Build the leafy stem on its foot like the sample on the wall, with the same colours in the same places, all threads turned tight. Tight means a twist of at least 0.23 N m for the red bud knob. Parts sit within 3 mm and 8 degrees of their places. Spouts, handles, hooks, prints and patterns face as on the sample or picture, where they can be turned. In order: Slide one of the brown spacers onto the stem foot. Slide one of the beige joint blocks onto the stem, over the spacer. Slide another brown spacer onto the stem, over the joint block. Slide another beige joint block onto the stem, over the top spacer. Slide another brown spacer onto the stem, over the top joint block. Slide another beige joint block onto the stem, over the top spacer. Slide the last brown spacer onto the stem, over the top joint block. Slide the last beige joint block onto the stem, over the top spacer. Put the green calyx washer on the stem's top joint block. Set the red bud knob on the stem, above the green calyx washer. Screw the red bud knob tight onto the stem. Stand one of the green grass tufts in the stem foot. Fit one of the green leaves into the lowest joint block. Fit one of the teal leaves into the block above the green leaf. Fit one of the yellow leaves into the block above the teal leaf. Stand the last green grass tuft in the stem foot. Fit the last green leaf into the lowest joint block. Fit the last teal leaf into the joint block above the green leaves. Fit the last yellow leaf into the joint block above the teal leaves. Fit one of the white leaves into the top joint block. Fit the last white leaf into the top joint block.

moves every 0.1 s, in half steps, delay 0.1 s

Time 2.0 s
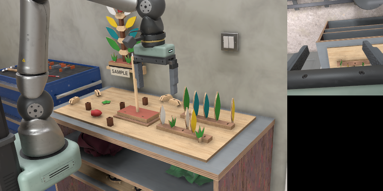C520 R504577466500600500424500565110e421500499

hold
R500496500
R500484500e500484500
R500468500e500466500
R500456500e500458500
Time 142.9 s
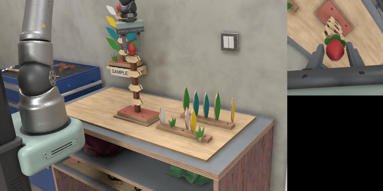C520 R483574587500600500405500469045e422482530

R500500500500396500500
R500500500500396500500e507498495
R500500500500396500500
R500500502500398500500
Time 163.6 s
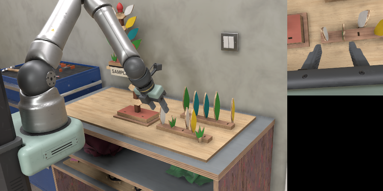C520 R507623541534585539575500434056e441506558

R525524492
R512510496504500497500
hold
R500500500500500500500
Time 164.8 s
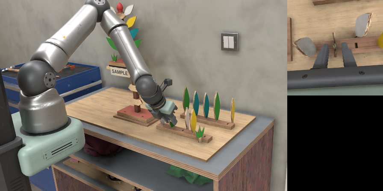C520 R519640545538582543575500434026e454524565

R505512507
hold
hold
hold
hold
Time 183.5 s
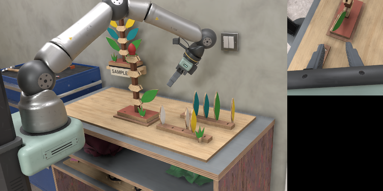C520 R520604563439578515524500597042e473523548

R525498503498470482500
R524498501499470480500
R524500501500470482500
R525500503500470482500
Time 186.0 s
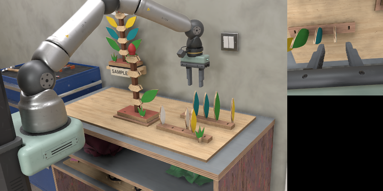C520 R546611568500600500424500564039e465517551

R500564500
R498570498
R498560498
R500540500e508524511
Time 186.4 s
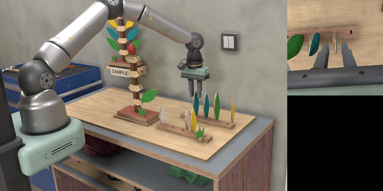C520 R546624568500600500424500565025e468522553

R500520500
hold
hold
hold
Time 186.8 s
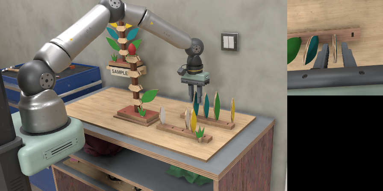C520 R546628568500600500424500565025e469525554

R502500500500500500475
hold
R500500500
hold
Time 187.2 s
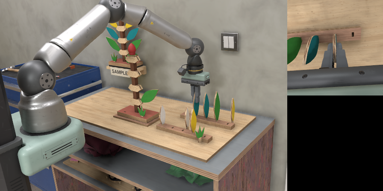C520 R546628568500600500424500565004e469525554

R500498500
R500482500
R498460500500502500500
R492442501496508503500
R486434504493514507500
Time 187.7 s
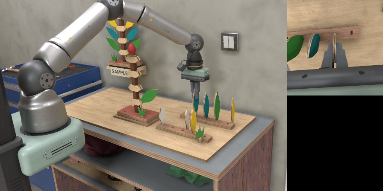C520 R546622568500600500425500566004e468523554

R479442507489522512500
R473458506488528514500
R471468508488530514500
R471472508488530516500
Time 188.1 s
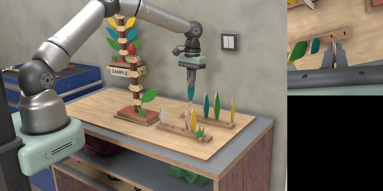C520 R542612569492599494436500577004e464520554

R469474508490530517500
R471472510490530517500
R471470510492530517500
R469472510492530517500e505508503
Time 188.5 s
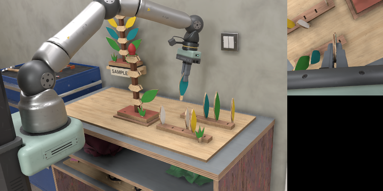C520 R534604572476597489458500591004e464522556

R469472510495532519500e504508501
R469474512495532519500
R471476508497530519500
R471476508499530518500
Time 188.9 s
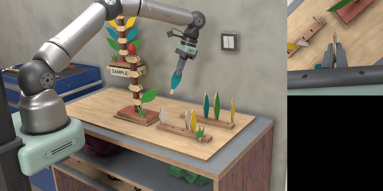C520 R527598574461592492481500598004e465523556

R471476506499530520500
R473478506499530520500
R474480504500530518500
R474480502502530518500
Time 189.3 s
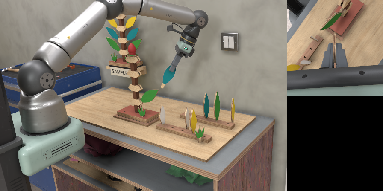C520 R521593575447585502504500600004e467522553

R474482500503530520500
R475488497503532520500
R479490495504532518500
R481490491506530517500e504472469
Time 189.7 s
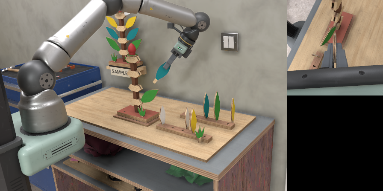C520 R515590575438576518528500596004e467518550

R480496487508530517500e506472467
R483500480508530517500
R485506476508530517500
R486514472508530517500
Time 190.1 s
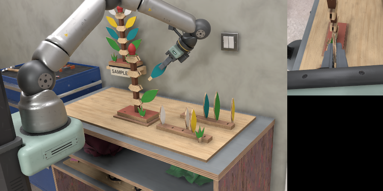C520 R512589572435568535547500588004e468512544

R477526477510526513500
R468536490509522509500
R469536506505512505500
R474528516
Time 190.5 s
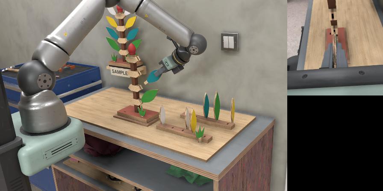C520 R507595568437558552564500577004e468510540

R484514512
hold
hold
hold
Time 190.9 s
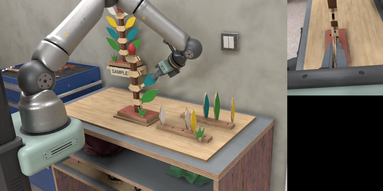C520 R503598570438557553565500576004e467510542

R495506505
R489512510
R488514512
R489512510
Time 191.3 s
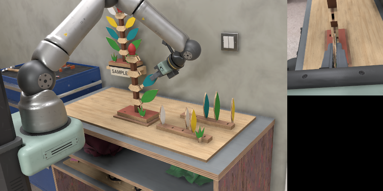C520 R501600571438557553565500576004e467510542

R493506507
hold
hold
R493506507
R491508509
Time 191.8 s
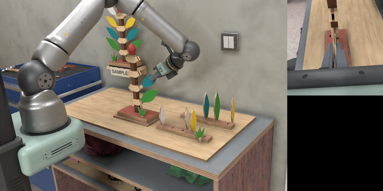C520 R501600572437557553565500576004e467511543

hold
R495506507
hold
hold
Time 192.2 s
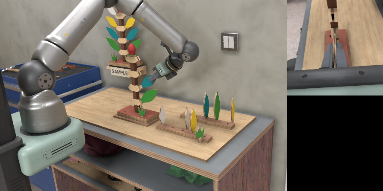C520 R500601572437557553565500576004e467511543

R489510510
R484516514
R486514514
R489510512
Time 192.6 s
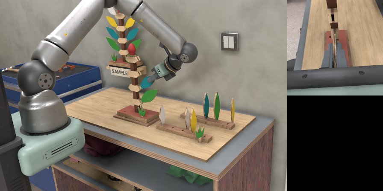C520 R499602574437557553565500576004e466511544

hold
R493508507
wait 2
R493508507500500500538
hold
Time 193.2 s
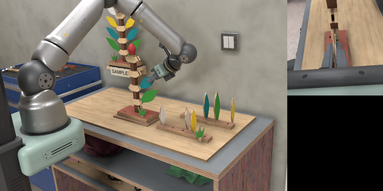C520 R498603574437557553565500576004e466511544

hold
hold
R509492493
R520482483e503500495
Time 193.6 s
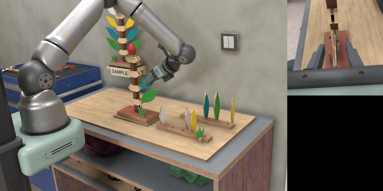C520 R497604575437557553565500576042e466511544

R536468469
R551454457498498498500
R552458450495490495500
R536480457493478491500
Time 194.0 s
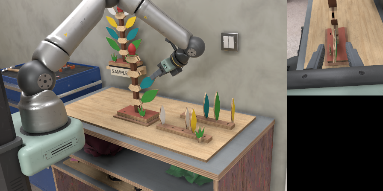C520 R507595567437558552564500577042e468510541

R524498466490472487500
R518504471490470485500
R516508472492470483500
R516510472492470483500
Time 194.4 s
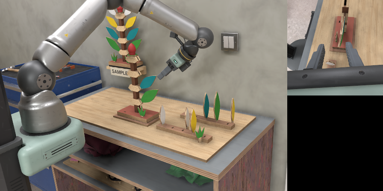C520 R512595559435568534546500589042e470512540

R516512472494468483500e496508515
R517512473494468483500
R519514475496470482500
R518514473497470480500
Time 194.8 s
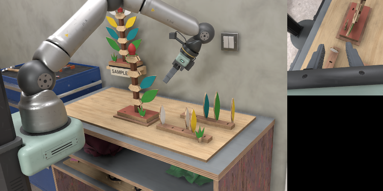C520 R516597553439578515523500597042e470514543

R518514473497470480500
R519514475498470482500
R520516473500470482500
R521516475500470482500
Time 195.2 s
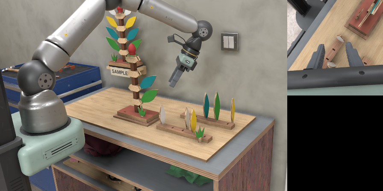C520 R520600547449586501500500600042e468513544

R521514475501470480500
R521516477503470481500
R521516477503470481500
R521516477503470481500e486488502
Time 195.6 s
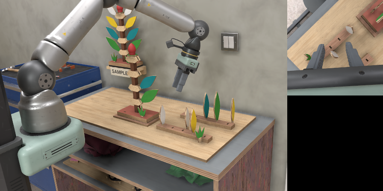C520 R524603542460592493480499598042e466510544

R519516477505470481500e486488500
R521516479508470483500
R521516479508470483500
R521516479508470483500
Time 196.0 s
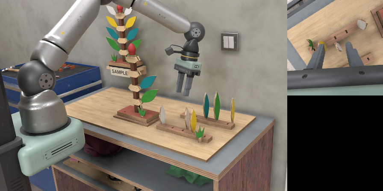C520 R529608537478597489455499589042e463508543

R519514479510470484500
R521514479510470484500
R522516481510470484500
R520514483512472486500
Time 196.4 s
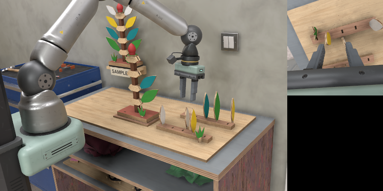C520 R533611533490599492438500578042e463504539

R516512486511476490500
R511508488507482493500
R505506495505490495500
hold
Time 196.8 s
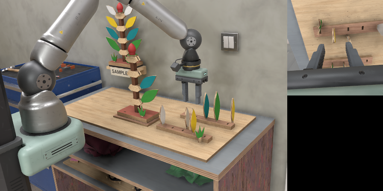C520 R537614529499600499424500565042e464501533

hold
R500500500
hold
R500512498500500500483
R502532498
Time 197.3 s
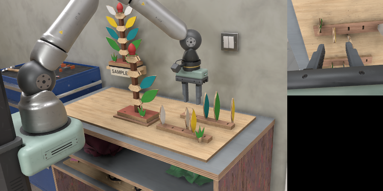C520 R537614529500600500424500564042e465501532

R502552498
R502568498
R500566500500502500500
R500550500e520528513
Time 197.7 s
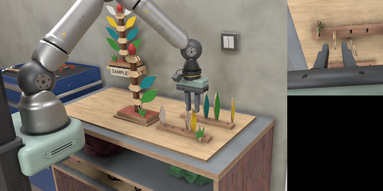C520 R538624529500600500424500564025e470506533

R500528500
R500512500
hold
hold
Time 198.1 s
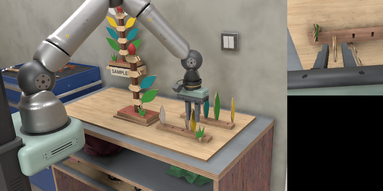C520 R538632529500600500424500565025e473510535

R500500500500500500475
hold
hold
hold
